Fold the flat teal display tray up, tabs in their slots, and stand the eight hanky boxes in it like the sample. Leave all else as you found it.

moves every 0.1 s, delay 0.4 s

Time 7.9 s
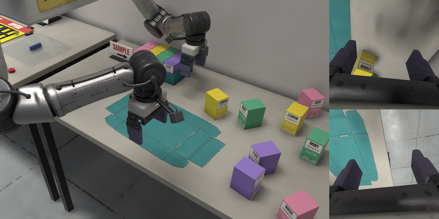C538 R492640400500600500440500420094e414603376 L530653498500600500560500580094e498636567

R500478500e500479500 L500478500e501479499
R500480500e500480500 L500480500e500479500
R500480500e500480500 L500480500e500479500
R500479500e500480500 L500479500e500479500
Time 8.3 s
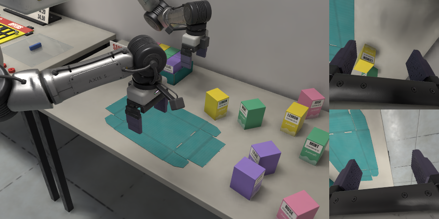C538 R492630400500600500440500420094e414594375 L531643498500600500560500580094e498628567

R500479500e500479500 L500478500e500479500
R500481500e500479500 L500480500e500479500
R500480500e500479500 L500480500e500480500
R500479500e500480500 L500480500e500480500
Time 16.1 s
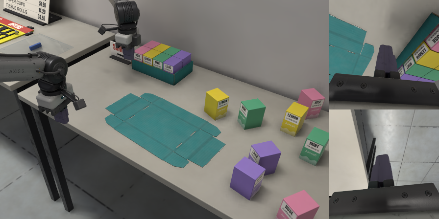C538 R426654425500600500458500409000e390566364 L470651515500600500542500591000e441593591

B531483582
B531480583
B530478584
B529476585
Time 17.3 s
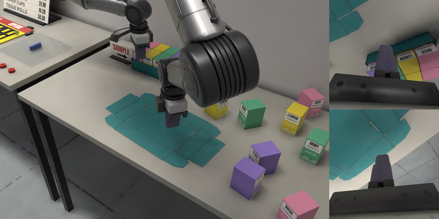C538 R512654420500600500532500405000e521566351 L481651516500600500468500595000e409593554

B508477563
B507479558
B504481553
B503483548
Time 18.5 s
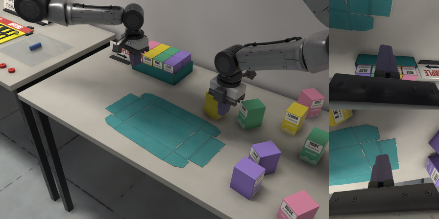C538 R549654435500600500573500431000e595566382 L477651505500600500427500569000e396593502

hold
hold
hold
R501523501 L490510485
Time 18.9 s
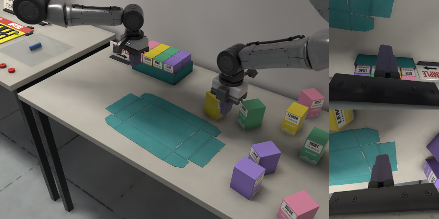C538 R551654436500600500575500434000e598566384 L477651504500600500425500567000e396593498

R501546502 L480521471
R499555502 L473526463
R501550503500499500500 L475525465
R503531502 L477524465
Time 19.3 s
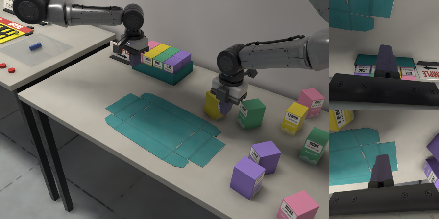C538 R551655436500600500575500434000e598566384 L476651504500600500425500566000e396593499

R501510500 L476524465
L476524464500499500500
L477525465e493493484
L476525465
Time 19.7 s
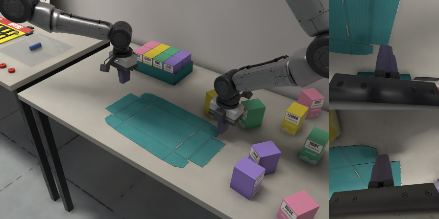C538 R552677438500600500575500434000e591576390 L466662489500600500425500567000e389589491

R500501500 L477523468
R500506500e500502505 L486519480
R500510500 L496515493
R501509502 L501510501
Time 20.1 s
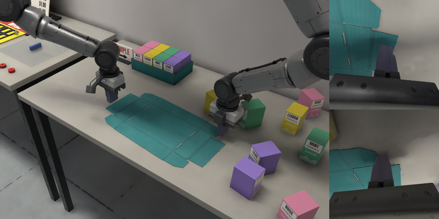C538 R552678437500600500575500434000e590577390 L456672475500600500425500566000e386585483

R500506500 L500505501
R499503500 L500502499
R497501501 L501502499
R492501501 L496501496
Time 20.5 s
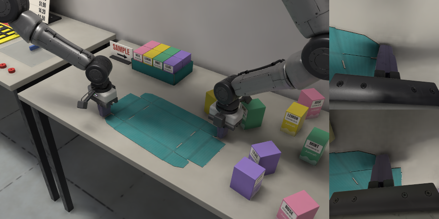C538 R552681438500600500575500434000e590578392 L450681466500600500425500566000e386585478

R487501499500499500500 L488500492500499500500
R482500498500497500500 L481500489500497500500
R481500499500496500500 L479500488500496500500
R482500501500496500500 L480500488500496500500
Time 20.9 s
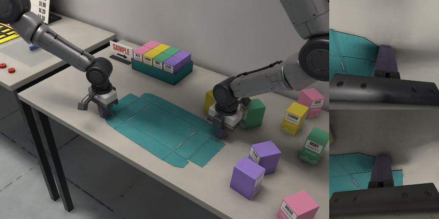C538 R551682438500600500575500434000e589579392 L450682466500600500425500566000e387585478

R484500502500497500500 L481500488500497500500
R487500501500497501500 L484499490500497500500
R491499500500497500500 L488498492500497500500
R498494498 L490494498e491493502
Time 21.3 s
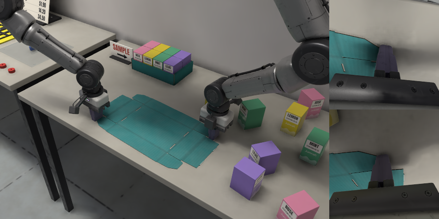C538 R544682438500600500578500437000e585581392 L442682461500600500422500563000e383582475

R504489496 L492490503e489493507
R505492497 L495492503
R503497499
hold
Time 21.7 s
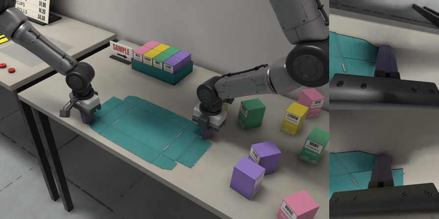C538 R539682438500600500581500441000e583583393 L436682457500600500419500559000e380578472

hold
R494499510500485500500 L523498499500500500540
R487499520500471500500e504507527 L546496498500500500540
R486498525500466500500e504509534 L558495498500500500540
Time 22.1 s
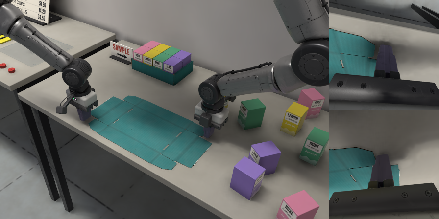C538 R540679437500600500581500441000e585582391 L434679458500600500419500559000e377576474

R486498524500465500500e503508534 L556495498500501500540
R484498523499465500500 L554494497500501500540
R484498524500466500500 L553495497500500500540
R485498524500466500500 L551502498500500500540
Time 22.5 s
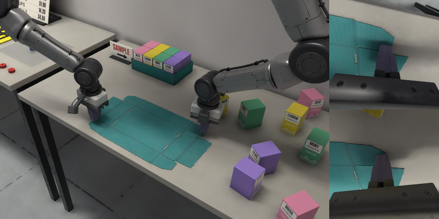C538 R537679442500600500594500465000e586583397 L446678458500600500419500559000e382580471

R485498523500465500500 L544509497500500500540
R484498524500465500500e498503540 L527511499500500500540
R484498524500466500500e497501542 L509510500500500499540
R483499524500466500500e495500541 L499508501500500499540
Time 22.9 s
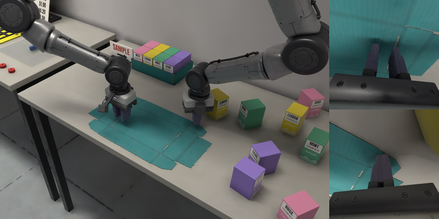C538 R531678452500600500600500510000e586587412 L467676456500600500420500560022e397588466

R485499521499468500500e494499538 L498506500500500500536
R492498513499480500500 L500505499
R498499504 L500505499
R500500499 L500506499
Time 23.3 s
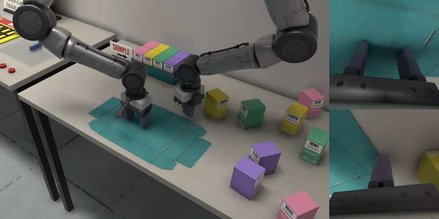C538 R524677463500600500577499564000e585588428 L479680455500600500420500560063e409593464

L499509500
L499509500
hold
hold
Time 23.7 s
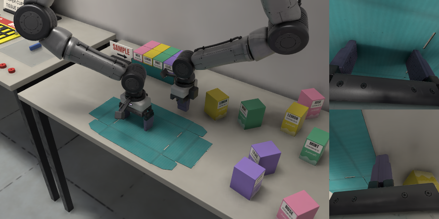C538 R521677468500600500559500580000e584588439 L479682455500600500420500560094e410593464

hold
hold
R501499499
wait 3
R501507498
R501515497
R500513498
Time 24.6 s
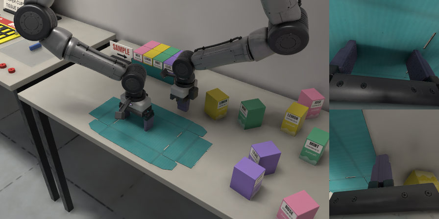C538 R520677468500600500560500580000e584588439 L479682455500600500420500560094e410593464

R500507499
R500504498
R499503496
R498501495
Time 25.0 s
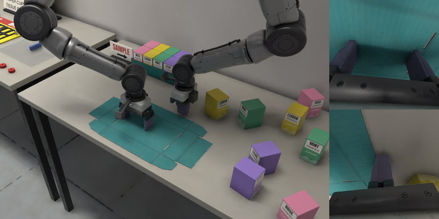C538 R521681467500600500560500580000e582589438 L479682455500600500420500560094e410593464

R498500495
R499497496
R498494496
R498491495
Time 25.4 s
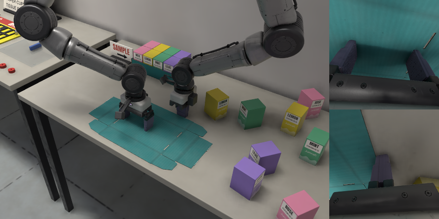C538 R520682467500600500560500580000e581590438 L479682455500600500420500560094e410593464

R498489495
R497488494
R496487493
R494486491
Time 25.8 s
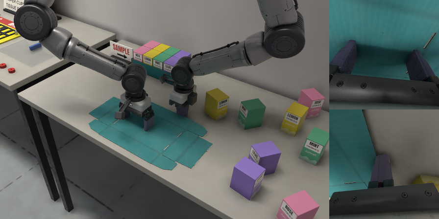C538 R520681466501600500560499580000e581590437 L479682455500600500420500560094e410593464

R495489492
R501498500e503497504
R507508509
R508516510500500501500
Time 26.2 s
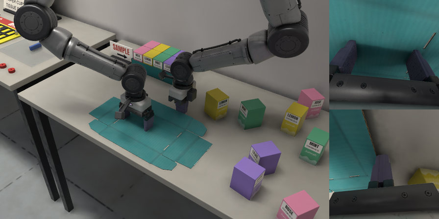C538 R519676465501600500560499580000e583589436 L479682455500600500420500560094e410593464

R504520504
R500514497
R497503495
R496493494
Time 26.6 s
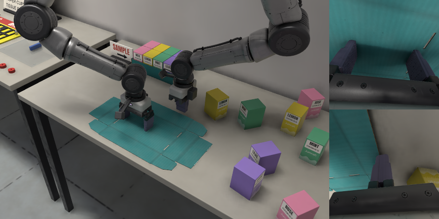C538 R520676466500600500560500580000e584588437 L479682455500600500420500560094e410593464

R495487493
R493486490497499502500
R492487488494499504500
R490488485491500507500
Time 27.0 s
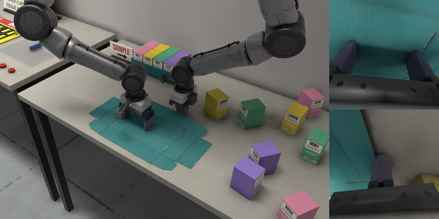C538 R520680466500600500560500580000e582589437 L479682455500600500420500560094e410593464

R487489482488500509500
R486494480486499510500e503497507
R487499480485499511500
R488503482485500511500
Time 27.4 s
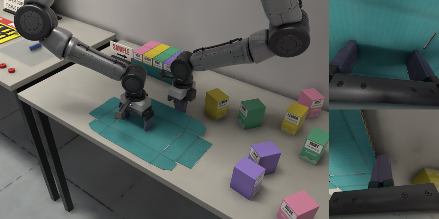C538 R517675462496600495560506580000e584588436 L479682455500600500420500560094e410593464

R488506482485500510500
R490508485487500508500
R493509488490500507500
R496507493
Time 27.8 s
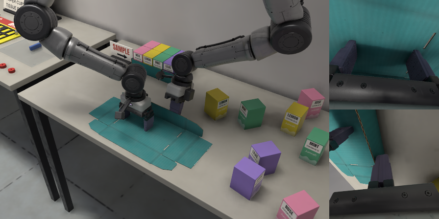C538 R512673455481595476557531576000e585587438 L479682455500600500420500560094e410593464

R500502498
R508494509506500496500
R516490520512500491500
R522498529515500489500
